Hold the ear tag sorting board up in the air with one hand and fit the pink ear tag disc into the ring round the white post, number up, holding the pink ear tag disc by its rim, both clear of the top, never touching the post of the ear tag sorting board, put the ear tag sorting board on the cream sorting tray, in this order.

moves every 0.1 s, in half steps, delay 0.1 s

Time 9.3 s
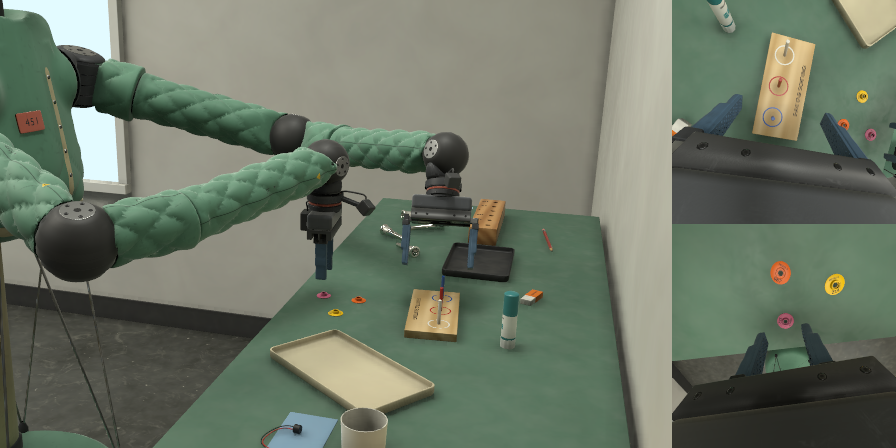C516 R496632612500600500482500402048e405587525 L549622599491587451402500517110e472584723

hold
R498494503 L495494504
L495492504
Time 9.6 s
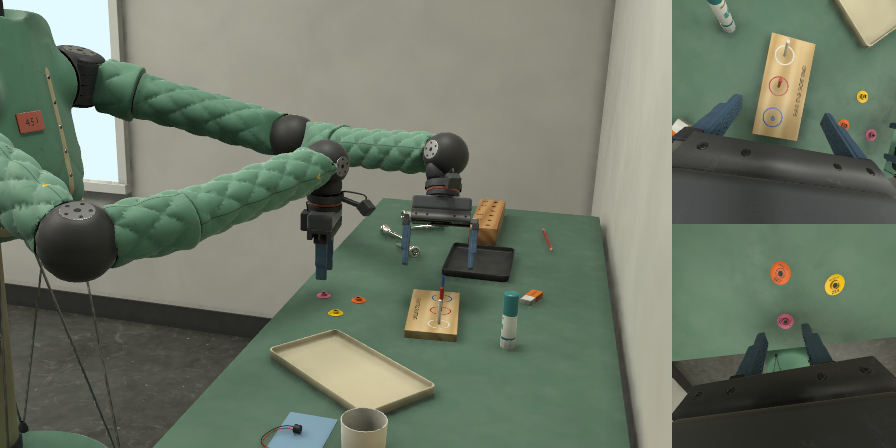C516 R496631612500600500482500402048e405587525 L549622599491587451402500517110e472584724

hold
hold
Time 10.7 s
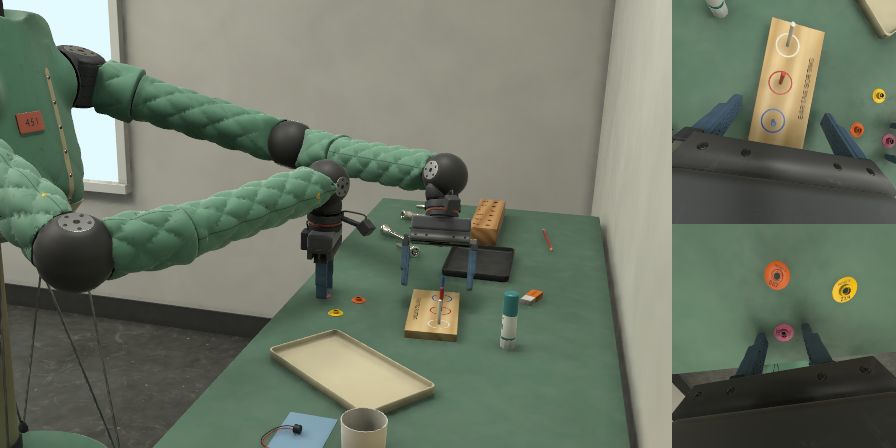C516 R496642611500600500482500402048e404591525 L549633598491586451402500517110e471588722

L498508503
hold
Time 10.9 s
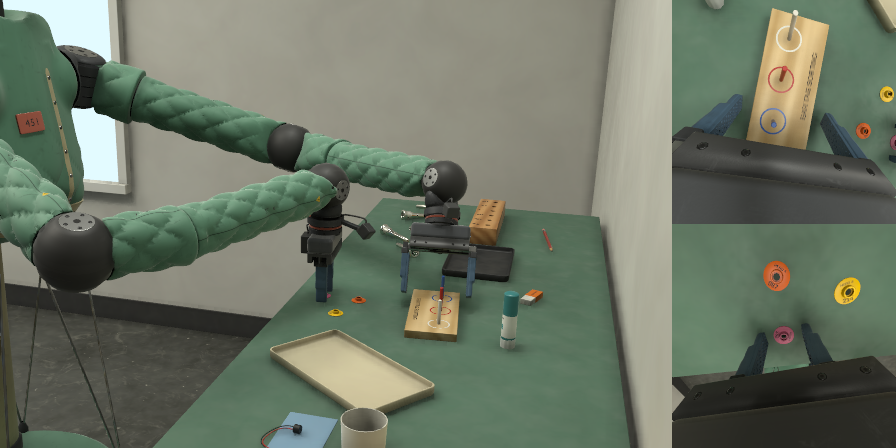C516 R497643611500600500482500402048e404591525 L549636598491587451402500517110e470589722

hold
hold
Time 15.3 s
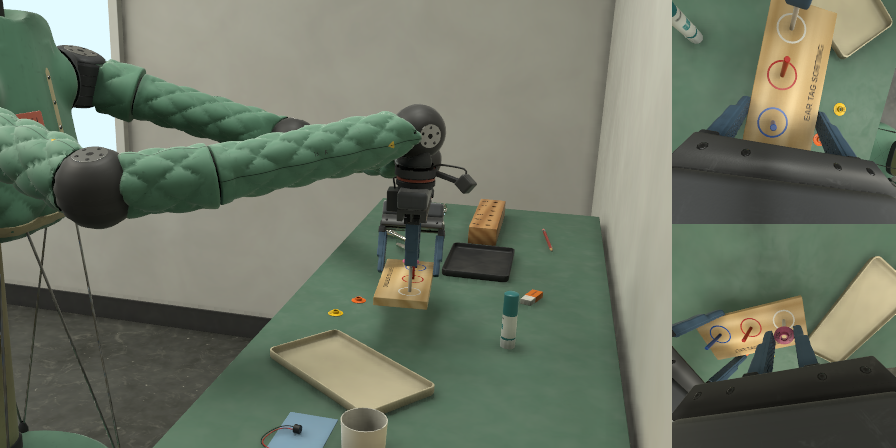C516 R534609564500600500482500402027e412567527 L535623591491587451402500517090e472586725

R498506503
R499508502
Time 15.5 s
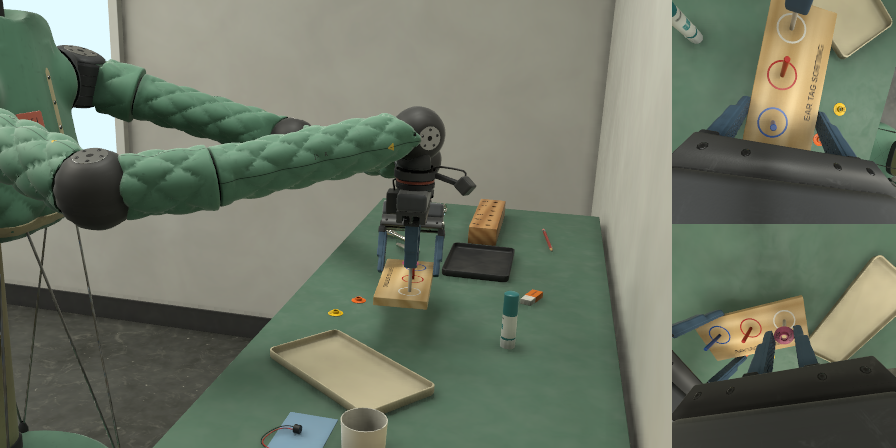C516 R533609565500600500482500402027e412568527 L535623591491587451402500517090e472586725

R499508502
R498508503
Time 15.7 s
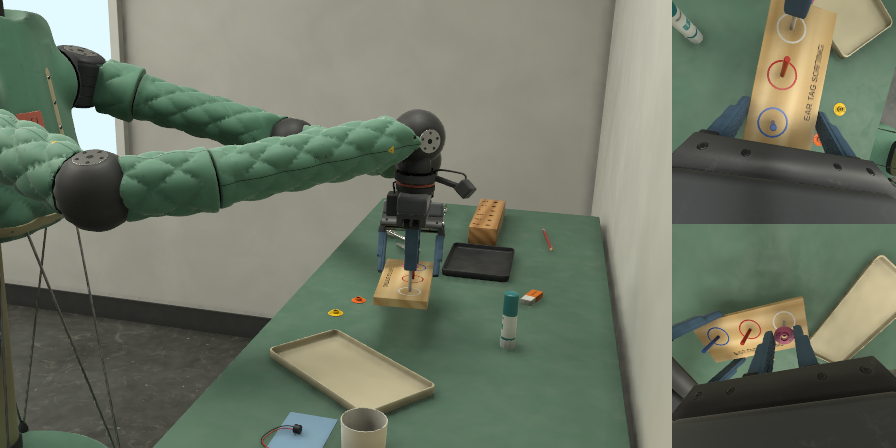C516 R534610564500600500482500402027e412568527 L535623591491587451402500517090e472586725

R498504503
hold
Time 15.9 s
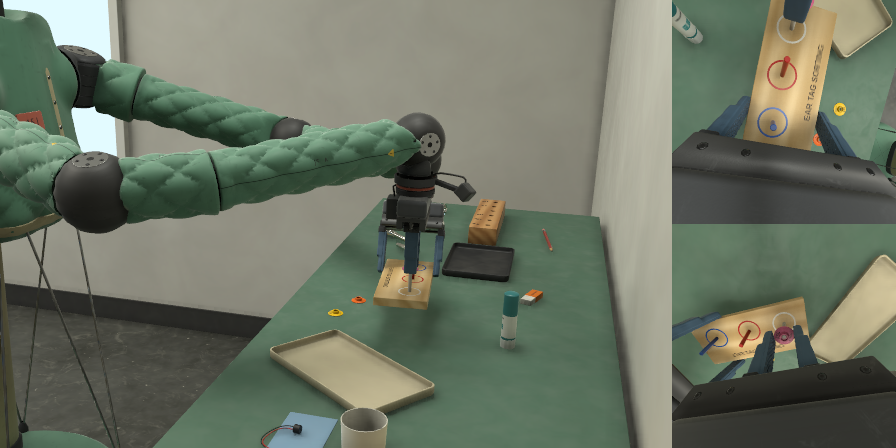C516 R534612564500600500482500402027e412569527 L535623591491587451402500517090e472586725

hold
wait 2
R498506503
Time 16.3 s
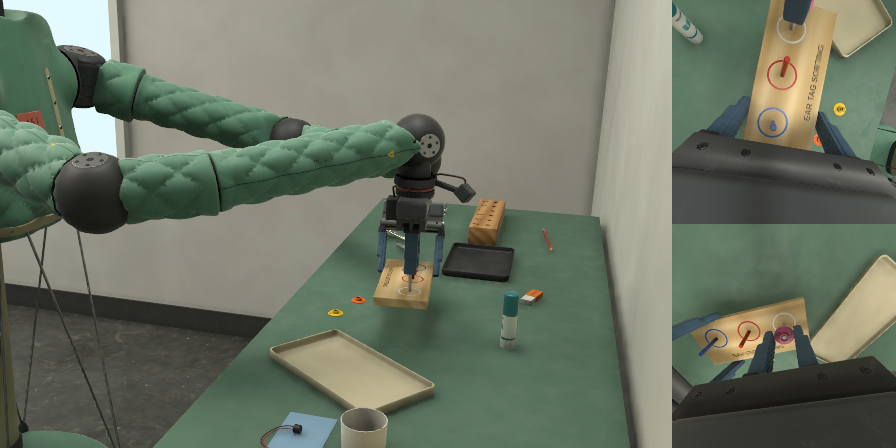C516 R534612564500600500482500402027e412569527 L535623591491587451402500517090e472586725

R498516503
R499526502
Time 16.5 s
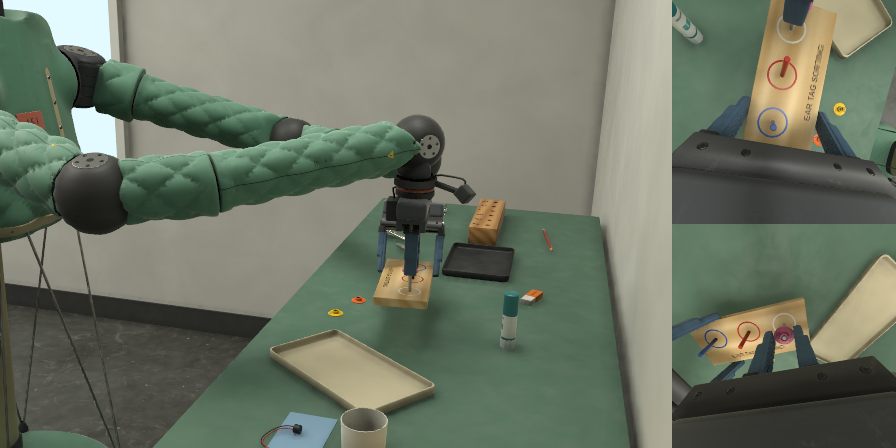C516 R533613565500600500482500402027e412569527 L535623591491587451402500517090e472586725

R499526502
R498526503
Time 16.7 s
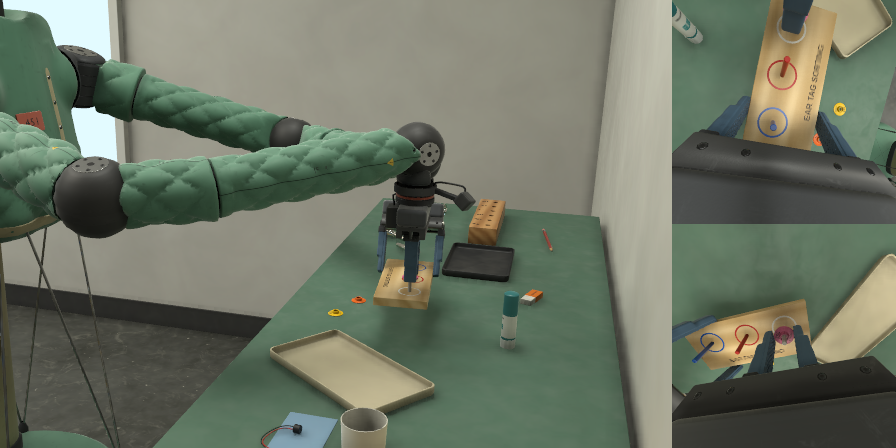C516 R534616564500600500482500402027e412571528 L535623591491587451402500517090e472586725

R498522503
R498516503
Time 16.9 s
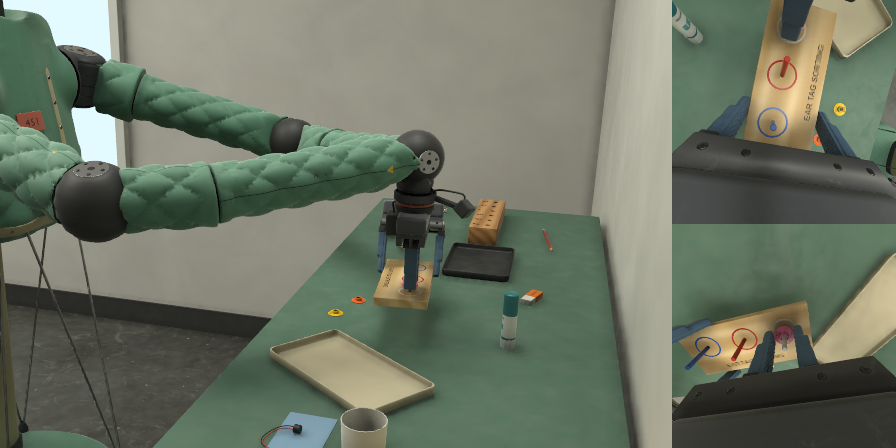C516 R534619564500600500482500402027e412572528 L535623591491587451402500517090e471586725

R498508503
R498502503
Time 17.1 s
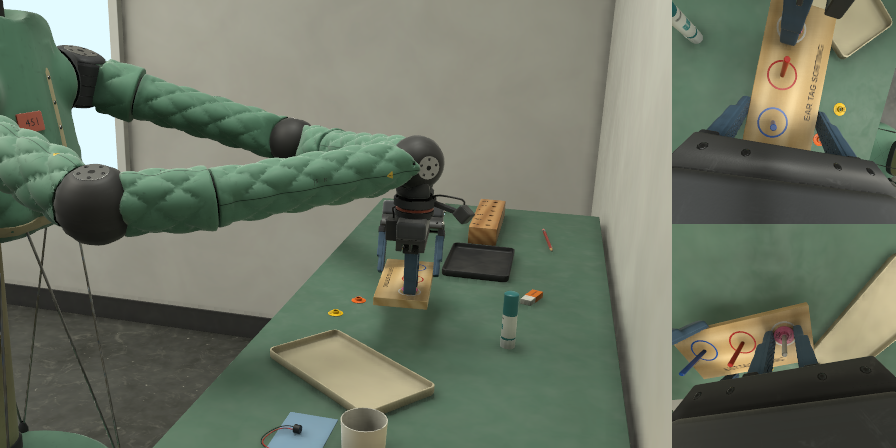C516 R534621564500600500482500402027e412574528 L535623591491587451402500517090e472586725

hold
hold
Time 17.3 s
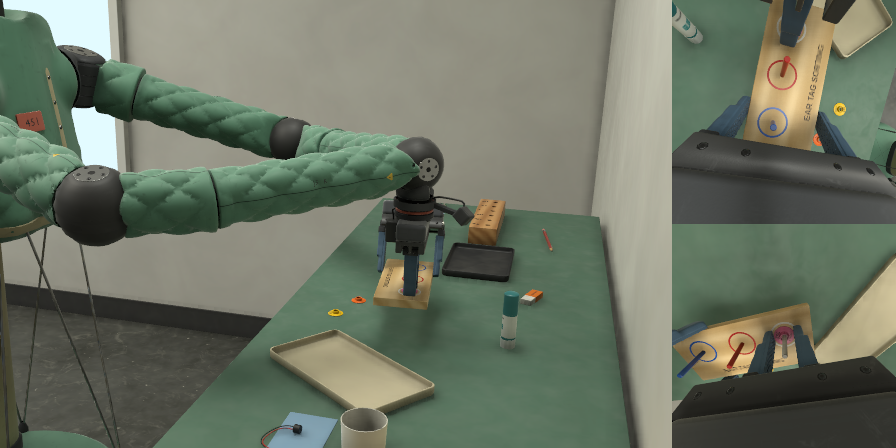C516 R534621565500600500482500402027e411574528 L535623591491587451402500517090e472586725

R499496502500500500515
hold
hold
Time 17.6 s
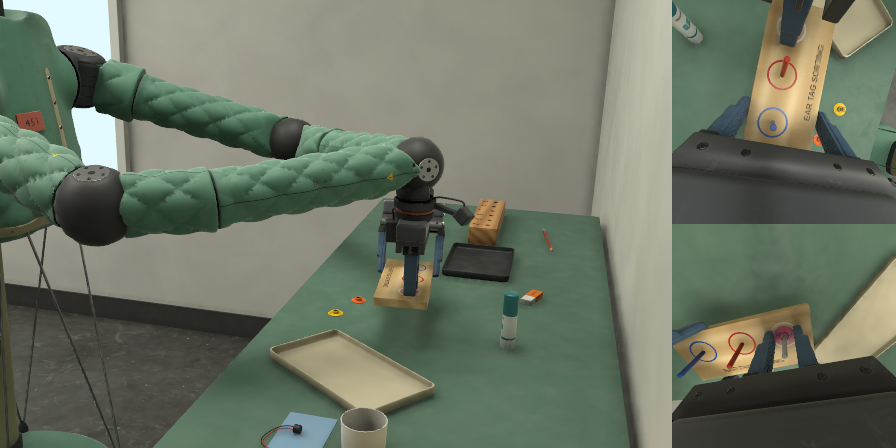C516 R534621564500600500482500402027e412574528 L535623591491587451401500517090e471586725

hold
R496494502
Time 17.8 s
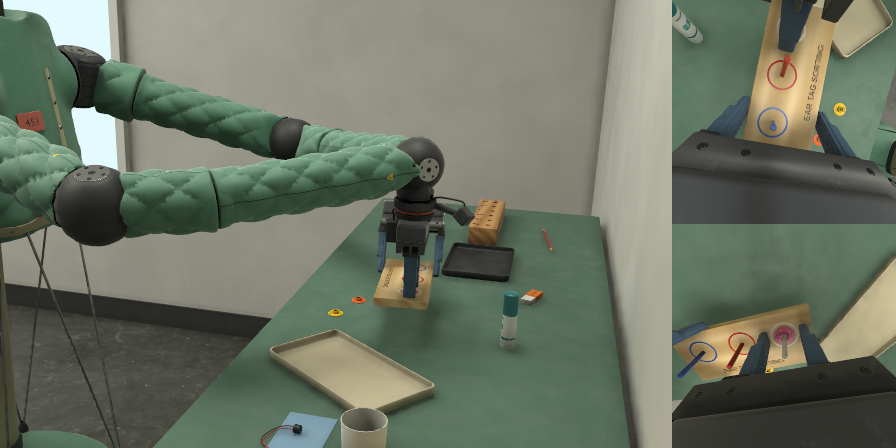C516 R534621564500600500482500402042e412574528 L535623591491587451402500517090e471586725

R496484502
R498468503
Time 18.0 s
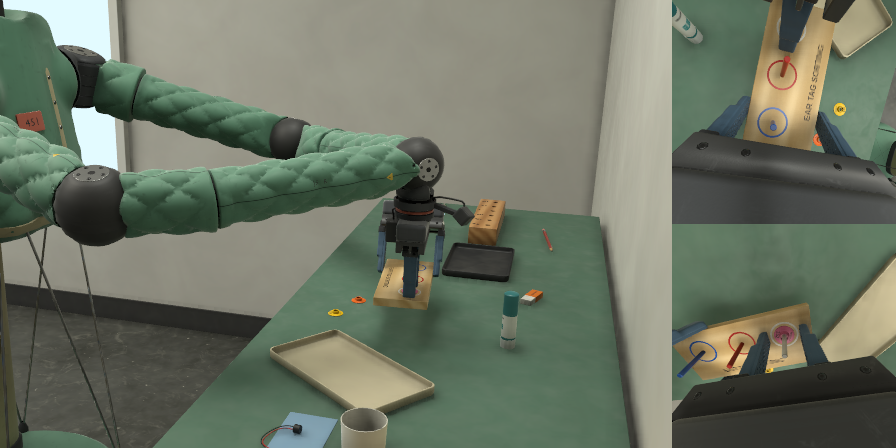C516 R533621564500600500482500402042e411574528 L535623591491587451402500517090e472586725

R498444503e520472517
R499426502
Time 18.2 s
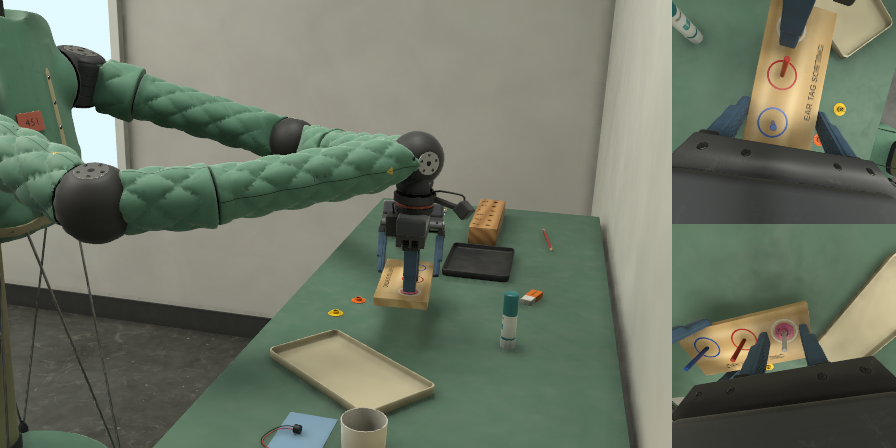C516 R534618564500600500482500402042e412573528 L535623591491587451402500517090e471586725

R498408492
R496406479 L497494501
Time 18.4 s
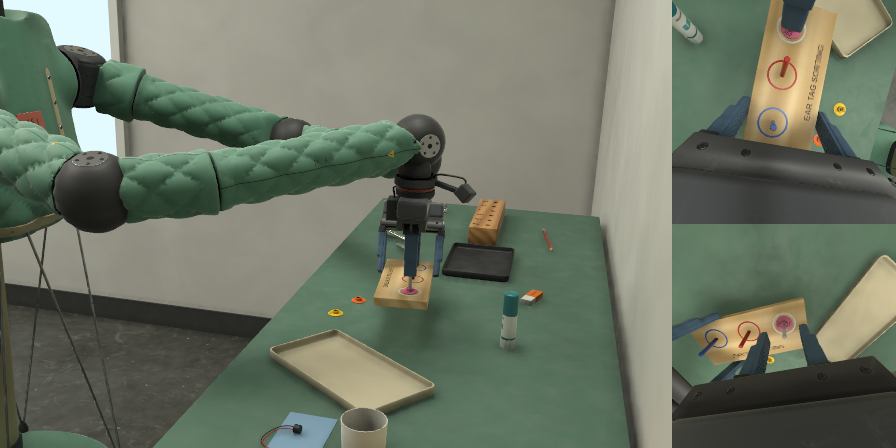C516 R534607564500600500482500402042e412567527 L535623591491587451402500517090e471586725

R492422451 L490494489497494501500
R491442427 L481496474498488499500
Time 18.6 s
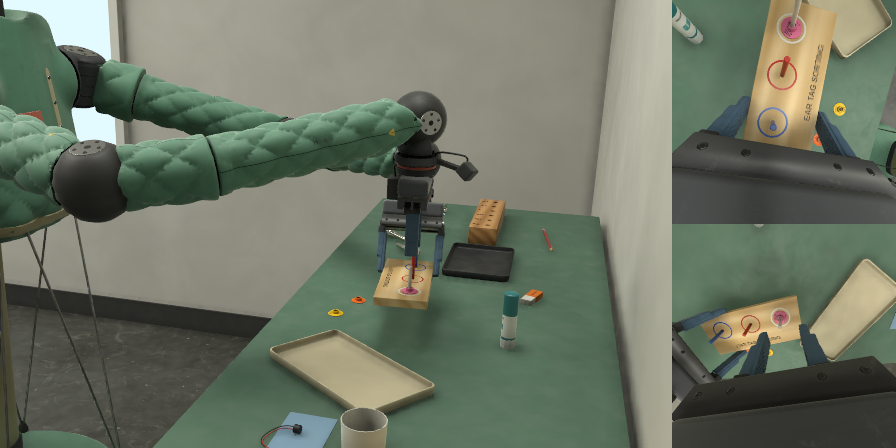C516 R533599560500600500482500402042e411563526 L535623590492587451401500516090e471586725

R490460417 L466496452498478499500
R493466426e503476499 L454494433500472500500
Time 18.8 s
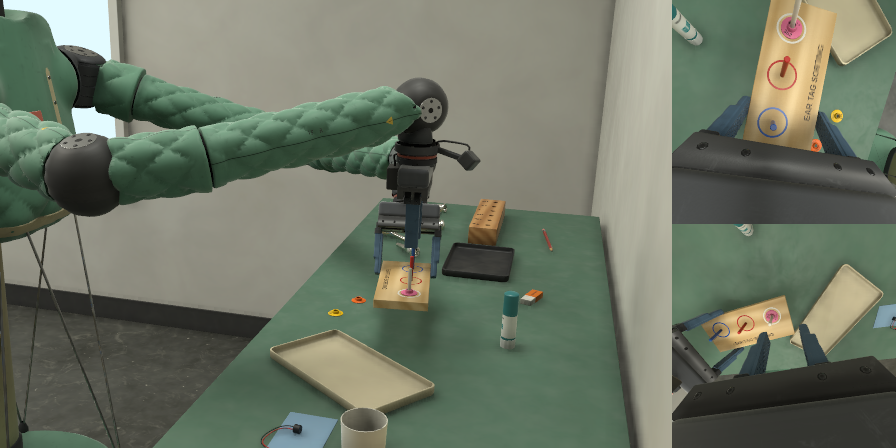C516 R532596553500600500482500402042e410562524 L533623587495587450401500511090e471586725

R494476448e506482506 L446494423499466502500e495502446
R496480467 L444494419497464501500e495498439
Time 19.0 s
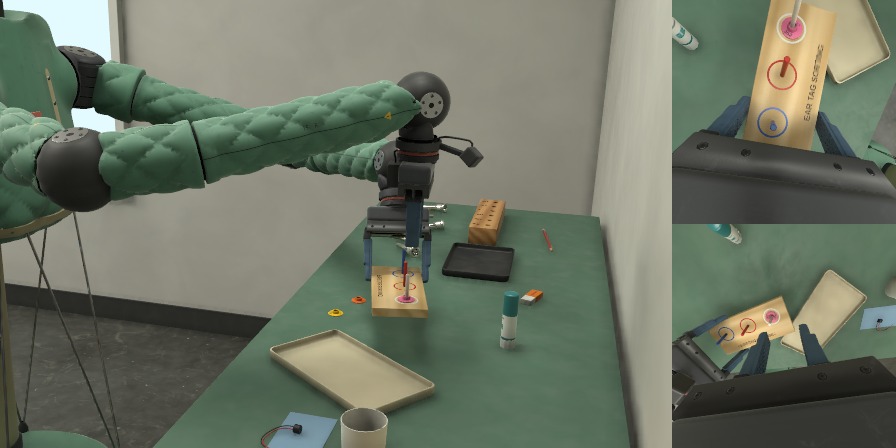C516 R532593545500600500482500402042e409559522 L528623580500587450400500500090e471587722

R497488489 L441494415498462499500
L442496418500462500500
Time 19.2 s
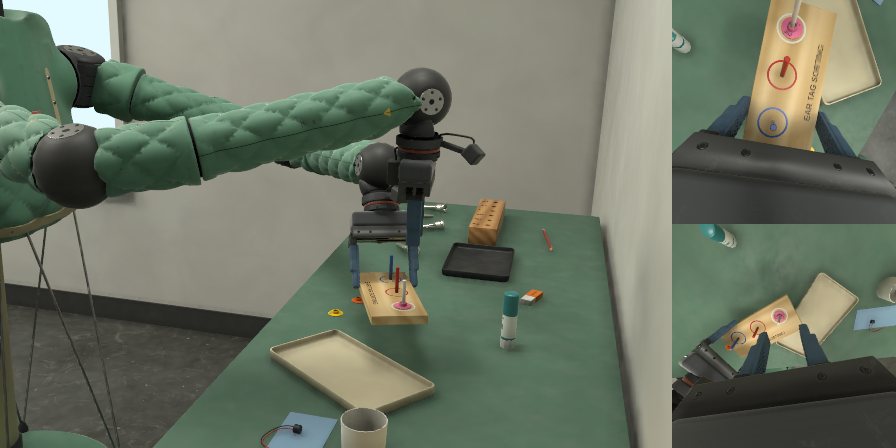C516 R532591542500600500482500402042e408558521 L522623571507587450401500486090e471586717

L441494415497462501500
L441494413497462501500
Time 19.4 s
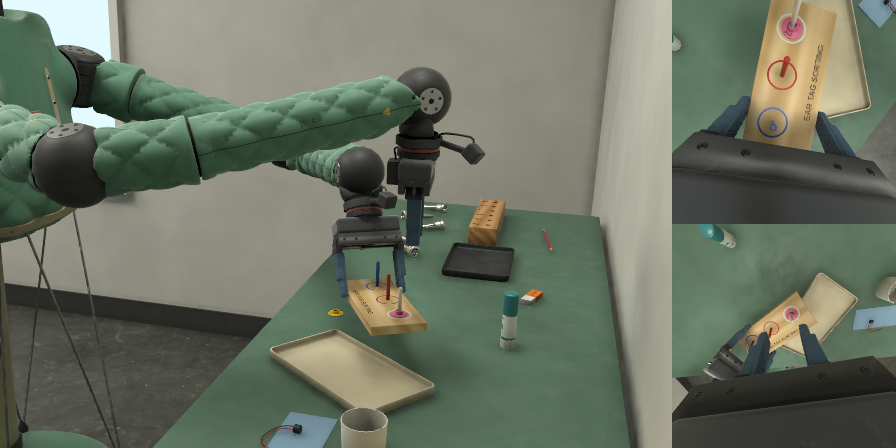C516 R532592542500600500482500402042e408558521 L516623562514587452404500472090e470585711

L442496418498462499500
R498496503 L441498420500464500500e477496402
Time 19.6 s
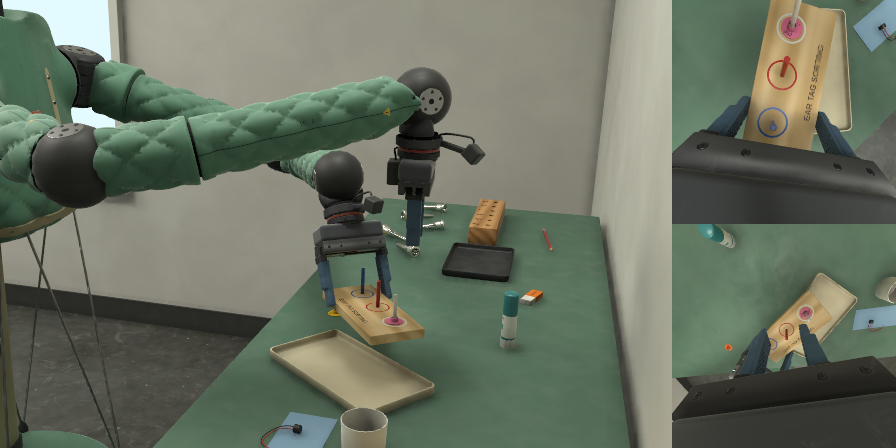C516 R532592542500600500482500402042e408558521 L509623551522587455410500456090e468585699

L447512429500468500500e474500407
L456528441498472499500
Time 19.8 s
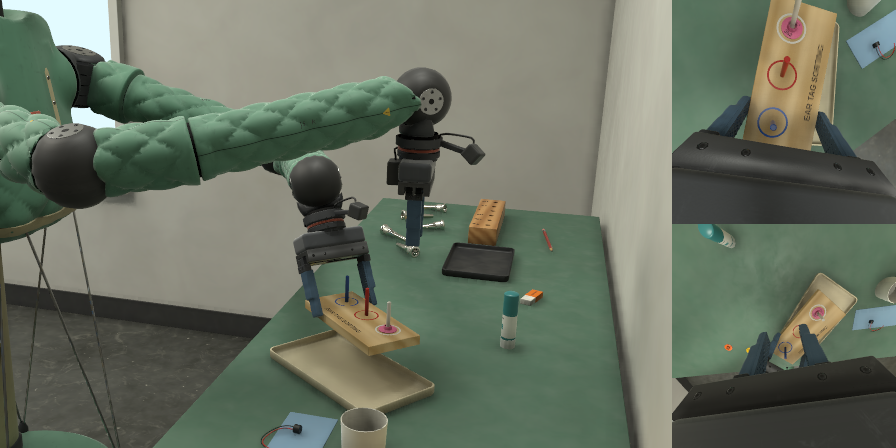C516 R532592542500600500482500402042e408558521 L505624544526587457415500448090e467585695

R498496503 L475534468498484499500
L490530489498494499500
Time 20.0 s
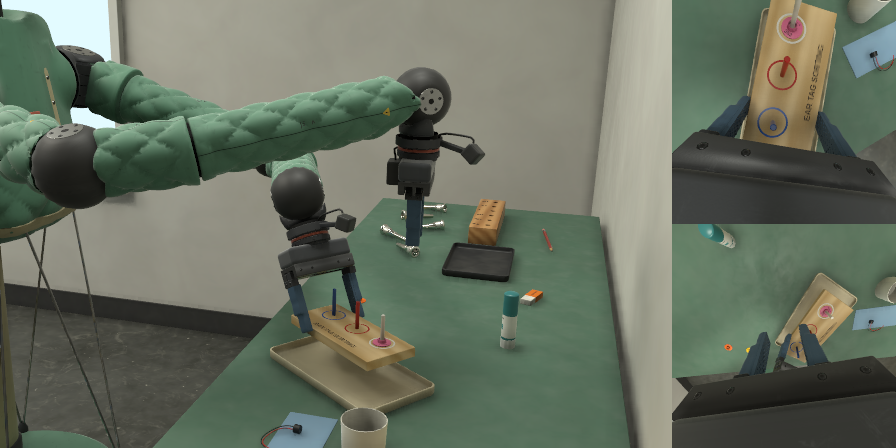C516 R532592542500600500482500402042e408558521 L501628539530587460420500440090e465585687

L499516502
hold
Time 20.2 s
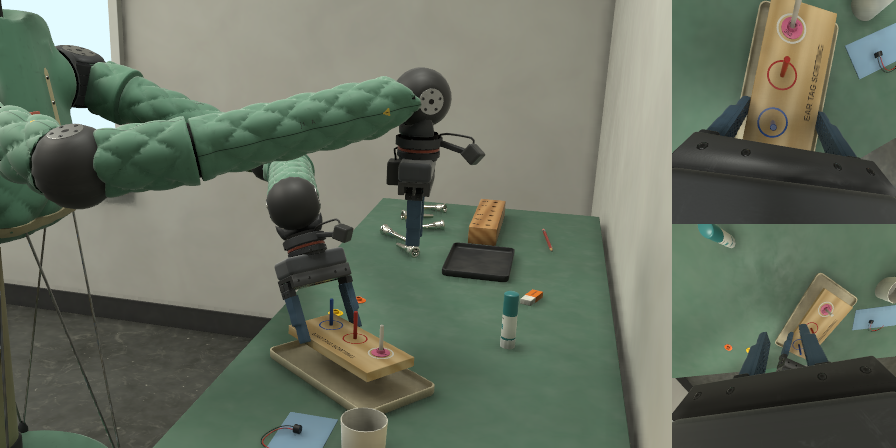C516 R532592542500600500482500402042e408558521 L501631538530587460420500439090e464587686

hold
hold
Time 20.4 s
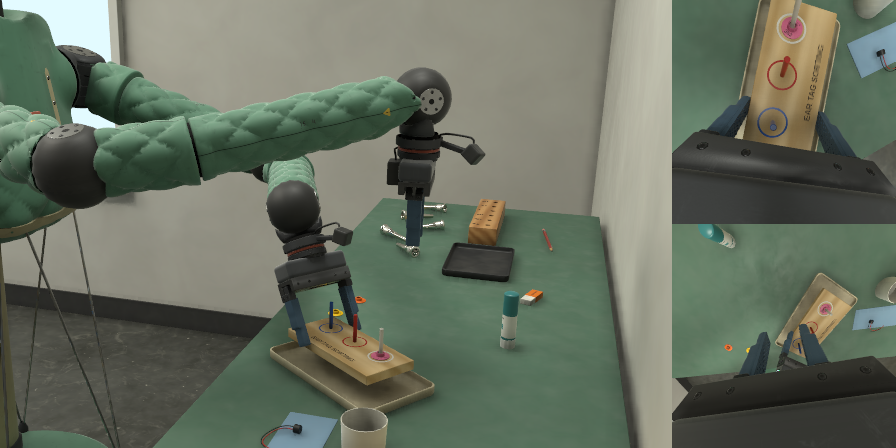C516 R532592542500600500482500402042e408558521 L501632538530586460420500440090e463588685

L496494502
hold
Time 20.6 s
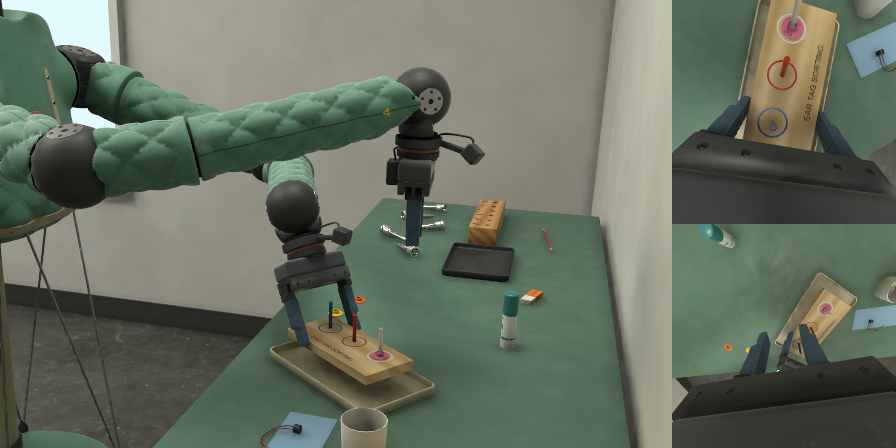C516 R532592542500600500482500402042e408558521 L500631538530586460420500440090e463588685

hold
R499496506
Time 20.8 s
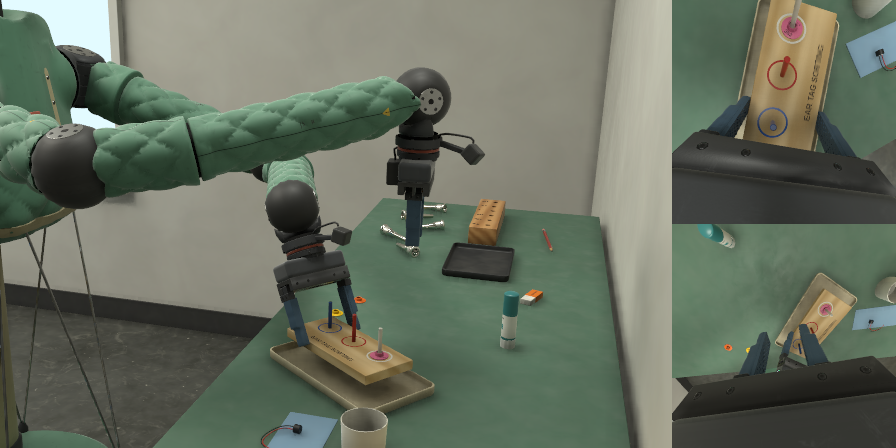C516 R532592542500600500482500402042e408558521 L500631538530586460420500440090e463588685

hold
hold
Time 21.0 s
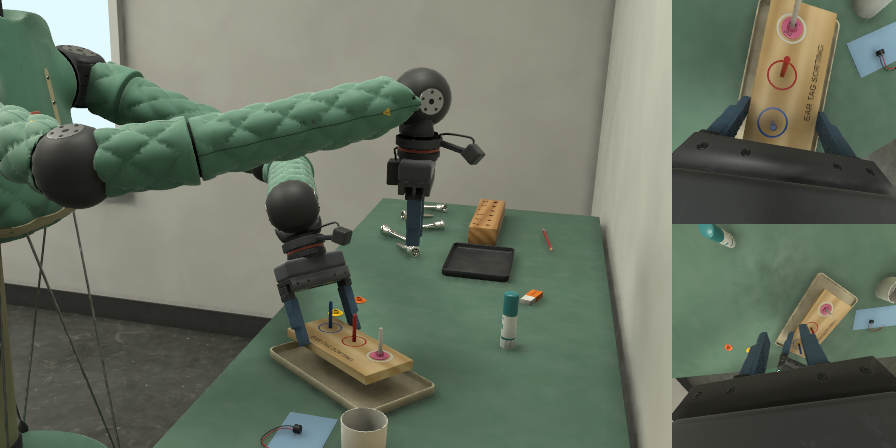C516 R532592542500600500482500402042e408558521 L501632538530586460420500440090e463588685

R498494503
hold
L500502500
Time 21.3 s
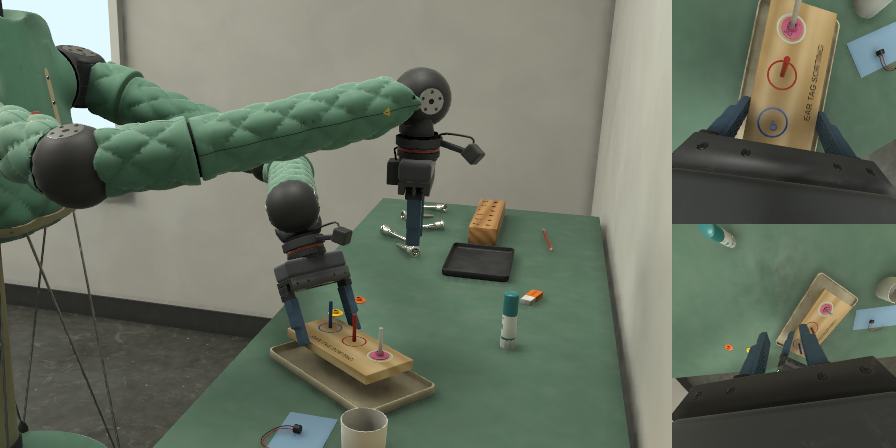C516 R532592542500600500482500402042e408558521 L500631538530586460420500440090e463588686

L501514498
L501526498
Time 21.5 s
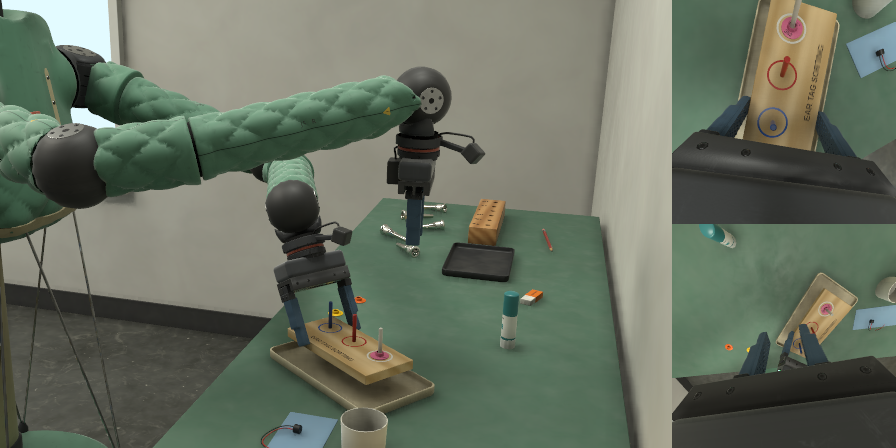C516 R532591543500600500482500402042e408558521 L501632538530586460420500440090e463588685

L500532500
L499528502
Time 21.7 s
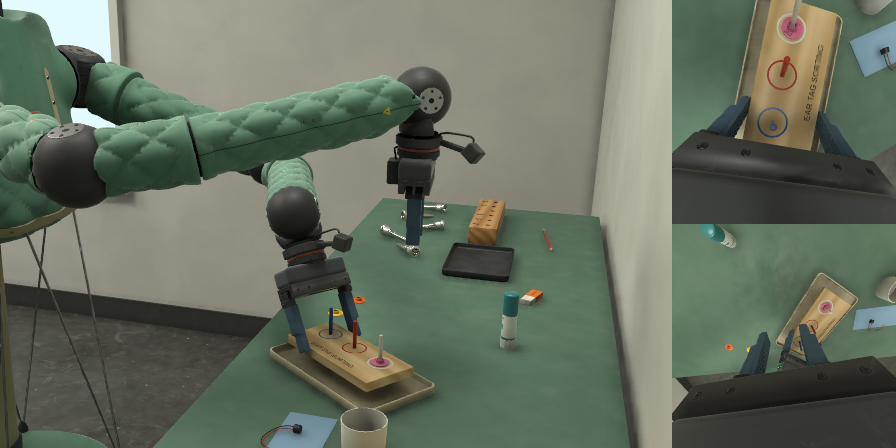C516 R532591542500600500482500402042e408558521 L501636537530587460420500440090e462591685

R498496503 L498518503
L498504503
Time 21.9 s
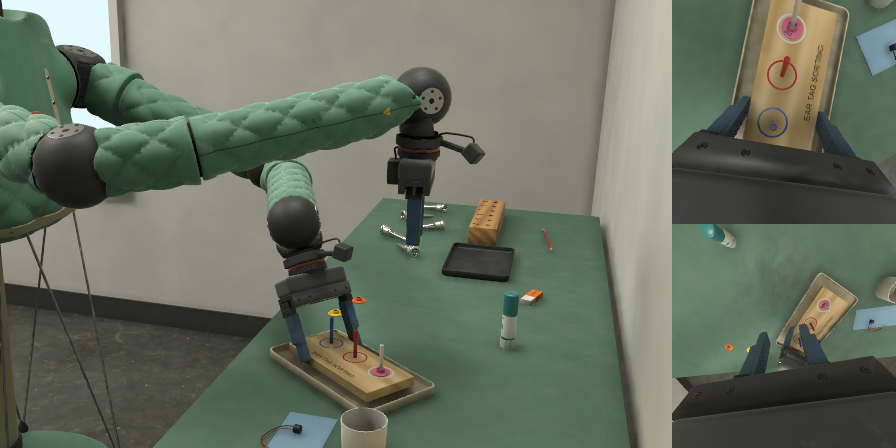C516 R532592542500600500482500402042e408558521 L501639537530587460420500440090e462592684

L498498503
hold
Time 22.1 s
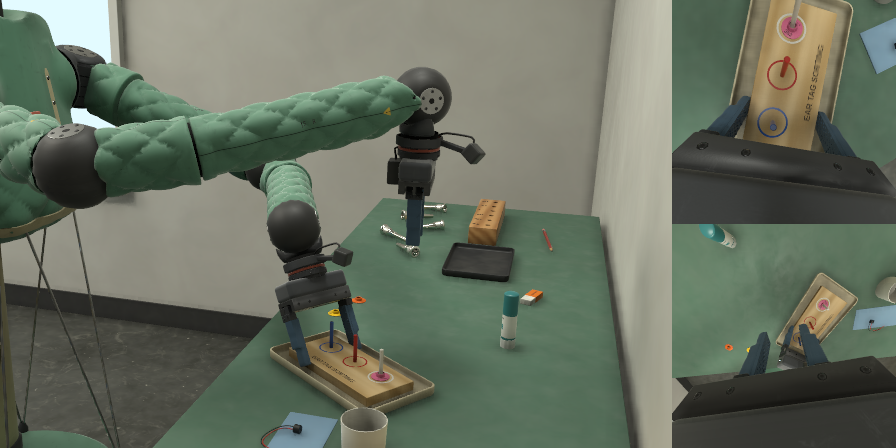C516 R532592543500600500482500402042e408558521 L501640537530586460420500440090e462592685

hold
L499496502500500500510
hold
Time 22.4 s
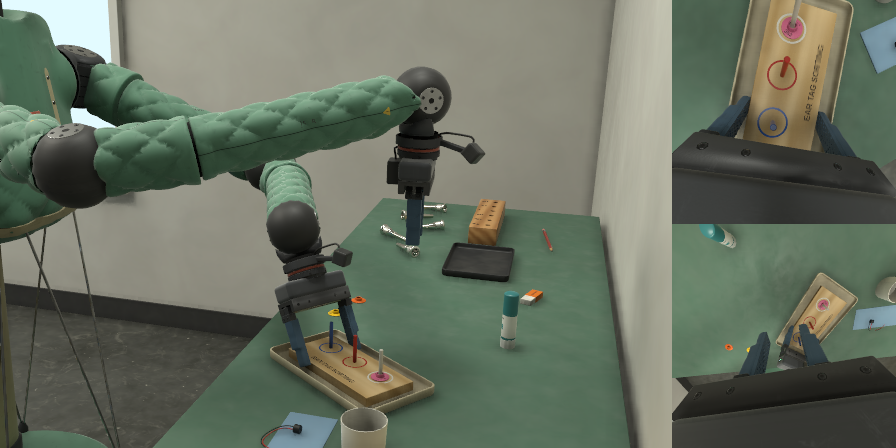C516 R532591543500600500482500402042e408558521 L501640537530586460420500440090e462592685

hold
hold
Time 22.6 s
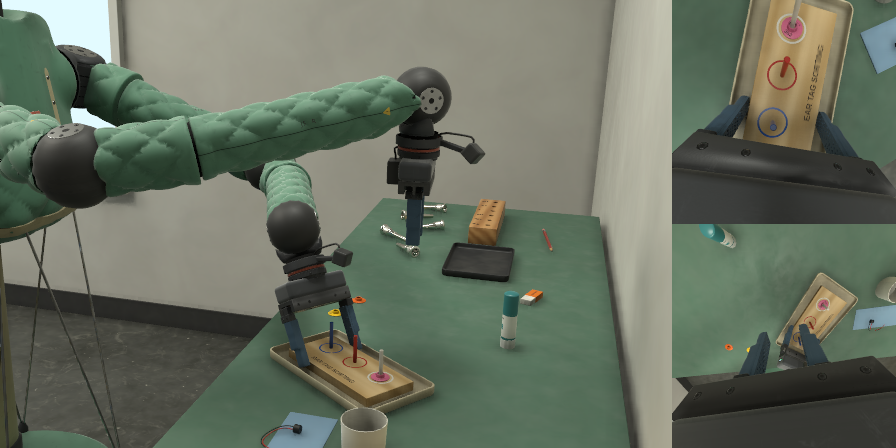C516 R532592543500600500482500402042e408558521 L501640537530586460420500440100e462592684

L498494503
L496486502
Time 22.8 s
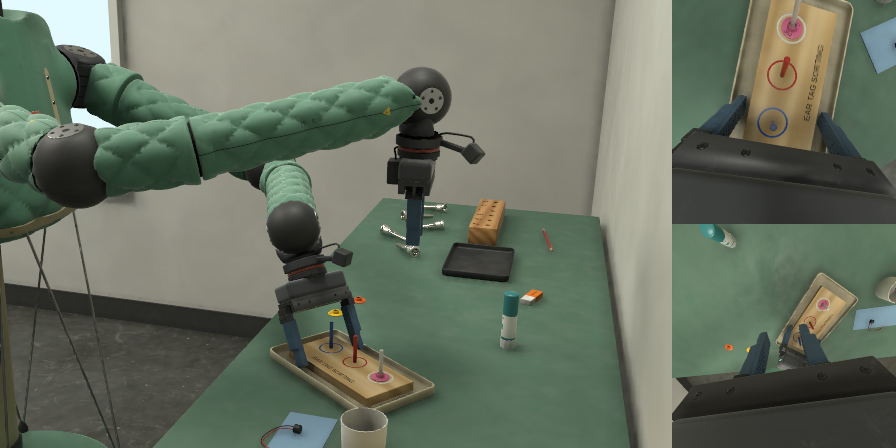C516 R532592543500600500482500402042e408558521 L501640537530586460420500440100e462592684

L496472502
L499454502e501480487
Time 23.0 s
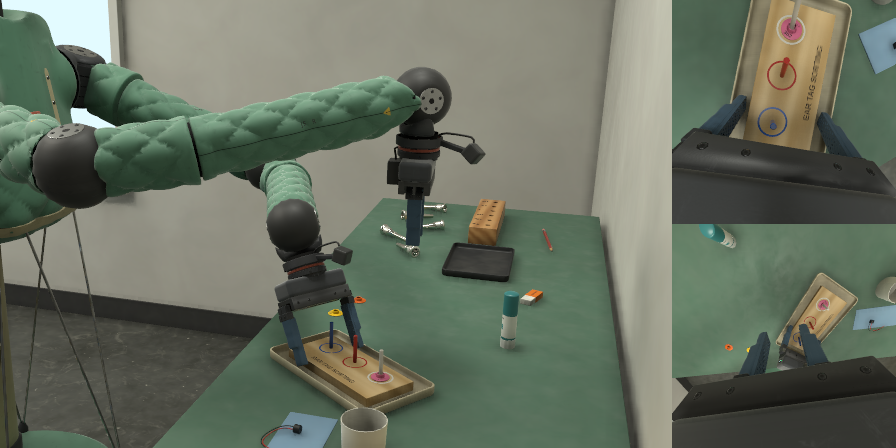C516 R532592543500600500482500402042e408558521 L501638537530586460420500440100e462591685

L499440502e504470486
L499422502
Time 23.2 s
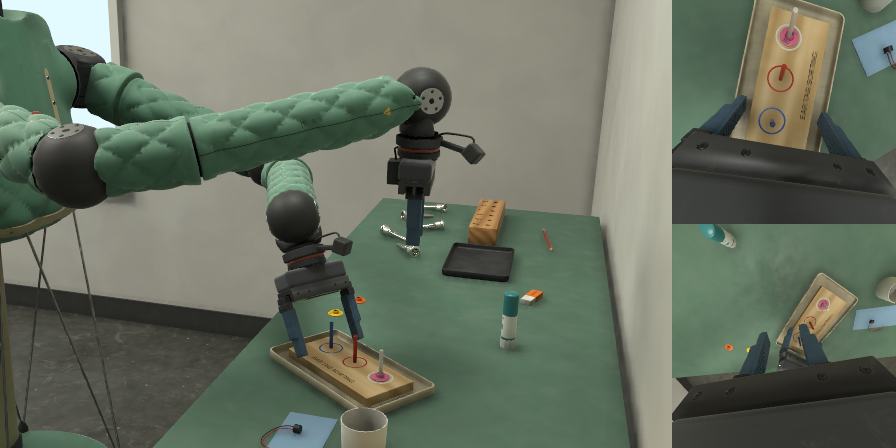C516 R532592543500600500482500402042e408558521 L501634537530586460420500440100e462590685

L498410503
L498412503
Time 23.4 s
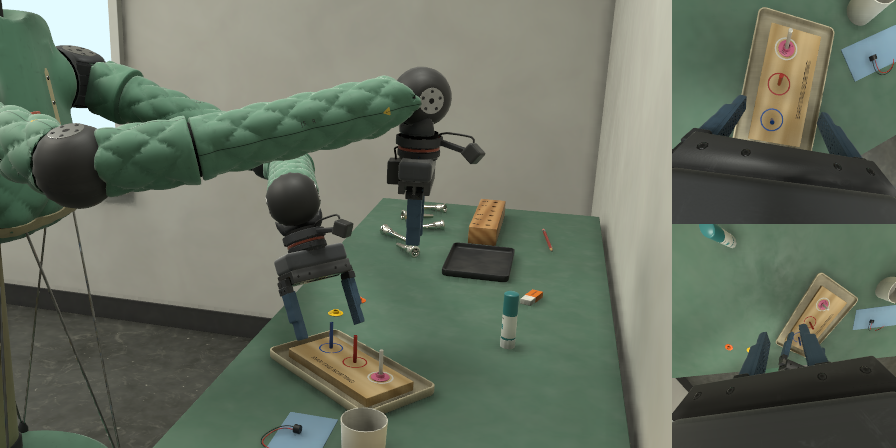C516 R532592543500600500482500402042e408558521 L501623537530586460420500440100e464584685

L498426503
L499444502
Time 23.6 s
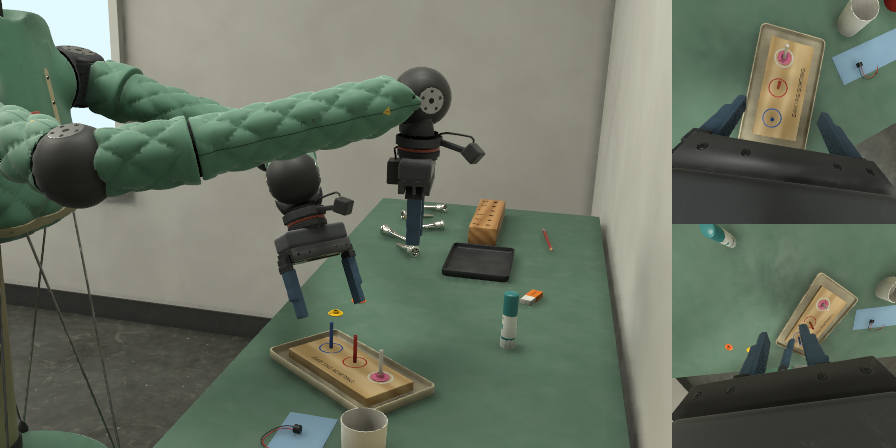C516 R532591543500600500482500402042e408558521 L501617537530586460420500440100e465582685

L499462502e498482485
L499478502
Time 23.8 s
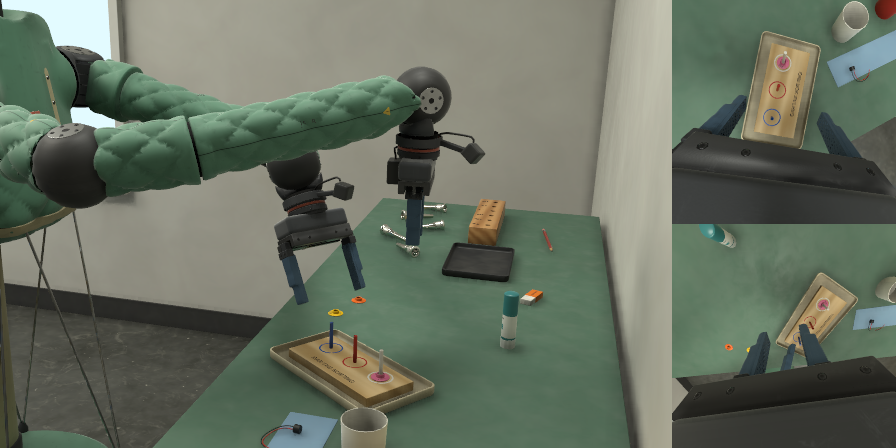C516 R532591543500600500482500402042e408558521 L501613537530586460420500440100e465579684

hold
hold
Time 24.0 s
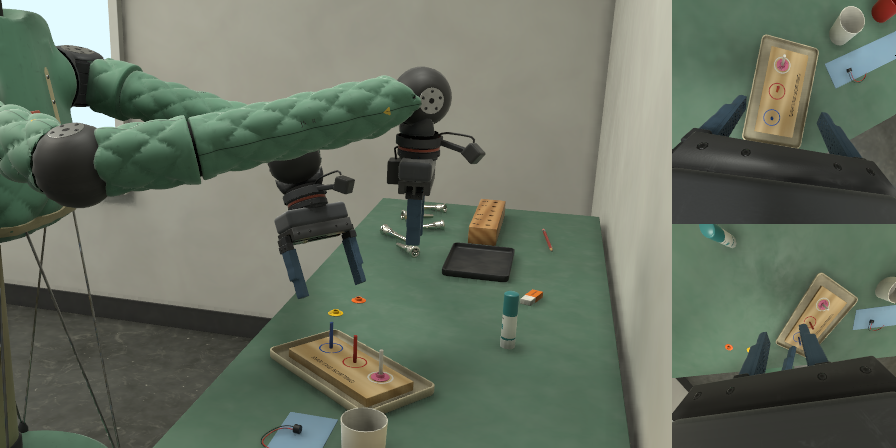C516 R532591543500600500482500402042e408557521 L501611537530586460420500440100e466577684

hold
hold
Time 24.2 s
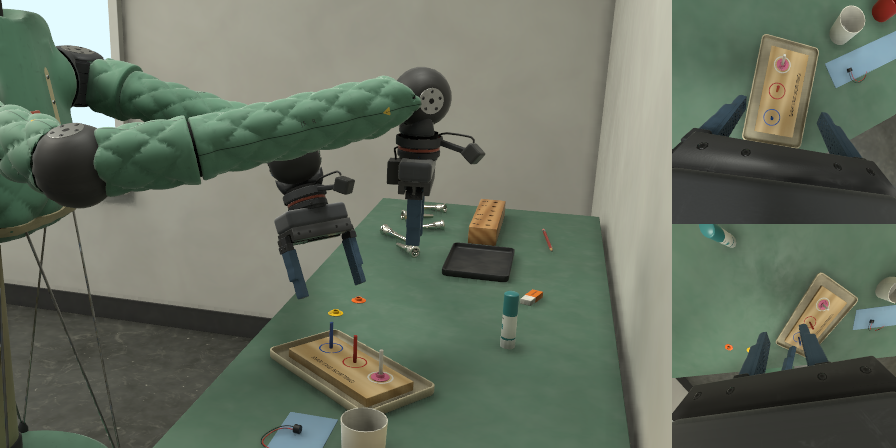C516 R532592543500600500482500402042e408557521 L501611537530586460420500440100e465577684

hold
hold
